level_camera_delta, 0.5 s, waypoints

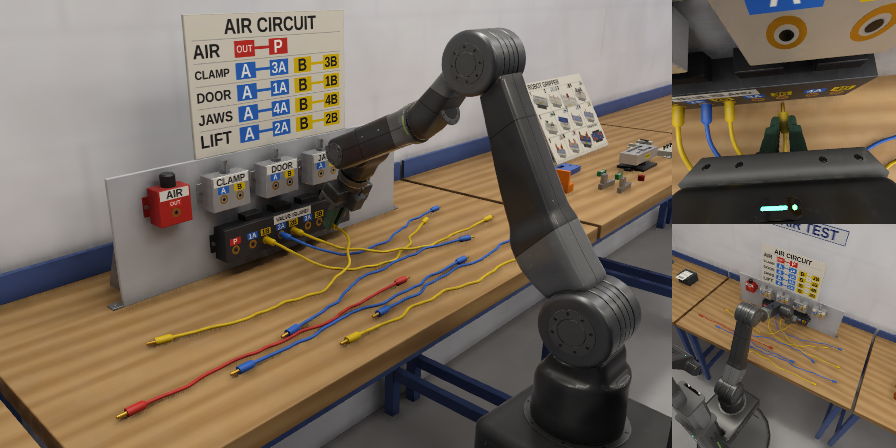R -16 485 1365, -35 87 35, 71 0 70, 12. Base. Camera 555, 0 34 94, 100 1 0

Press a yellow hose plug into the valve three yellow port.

R492500508499499499488 B500500500
